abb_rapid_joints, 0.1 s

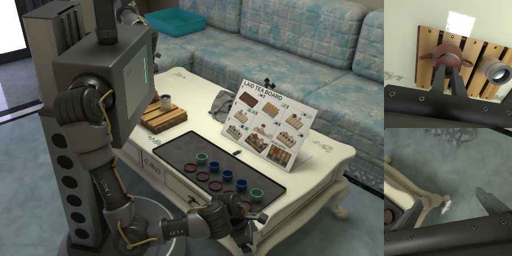R joints 19 16 -17 95 -60 -67 74, 559 -188 547, 47 14 -87, 13 -99 -9, 110. L joints 77 126 -131 80 -40 15 -77, -84 751 610, 0 0 -100, 81 -59 0, 14. Torso joints 546. Base. Camera 522 -1007 1505, -17 82 -54, 98 21 0
T_ROB_R: MoveAbsJ [18.9,15.8,-16.9,95.0,-59.8,-66.9,74.2], vmax, fine, tool0;
T_ROB_R: g_MoveTo 110.0;
T_ROB_L: MoveAbsJ [76.8,125.8,-130.8,80.5,-39.6,15.0,-77.4], vmax, fine, tool0;
T_ROB_L: g_MoveTo 13.7;
Set_torso [545.9];
Set_base [0.0,0.0,0.0];

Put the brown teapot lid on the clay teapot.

T_ROB_L: MoveAbsJ [77.4,125.7,-131.5,80.3,-39.4,14.8,-77.4], vmax, fine, tool0;
T_ROB_L: g_MoveTo 10.3;
Set_base [0.0,0.1,0.0];
